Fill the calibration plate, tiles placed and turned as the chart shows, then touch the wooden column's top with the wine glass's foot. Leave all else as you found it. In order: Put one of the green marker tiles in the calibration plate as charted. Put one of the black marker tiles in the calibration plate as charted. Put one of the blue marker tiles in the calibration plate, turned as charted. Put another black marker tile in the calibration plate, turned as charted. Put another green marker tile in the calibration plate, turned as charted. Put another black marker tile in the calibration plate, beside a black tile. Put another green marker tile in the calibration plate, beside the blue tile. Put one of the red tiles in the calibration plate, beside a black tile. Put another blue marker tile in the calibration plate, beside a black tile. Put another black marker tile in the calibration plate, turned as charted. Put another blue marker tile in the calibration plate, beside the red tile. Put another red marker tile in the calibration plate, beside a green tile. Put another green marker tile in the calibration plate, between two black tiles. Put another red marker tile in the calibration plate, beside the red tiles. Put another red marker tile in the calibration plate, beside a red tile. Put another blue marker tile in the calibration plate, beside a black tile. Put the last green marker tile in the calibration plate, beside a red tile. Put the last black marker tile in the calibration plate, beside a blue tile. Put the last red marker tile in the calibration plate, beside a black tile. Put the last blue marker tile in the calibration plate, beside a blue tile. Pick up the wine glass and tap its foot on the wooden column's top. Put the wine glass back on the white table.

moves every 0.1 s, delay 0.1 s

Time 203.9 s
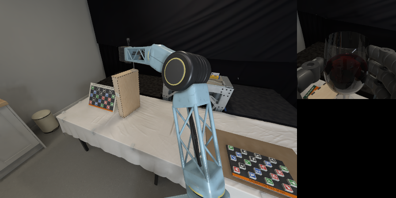C533 R476545497504517599600500496074t500450676i530542678m500548678r470543678e536526330 E492533

R553524496500502500500
R551527496500503500500
R549531496
R547532496499502500500
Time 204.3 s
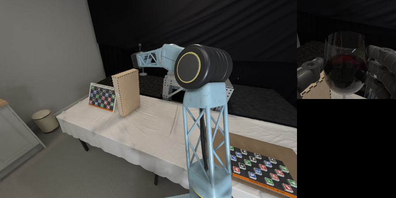C533 R494554496506517598600500494074t500450676i530542678m500548678r470543678e541523326 E492533

R547536497499502500500
R544538497500502500500
R541540497500502500500
R539541497499502500500
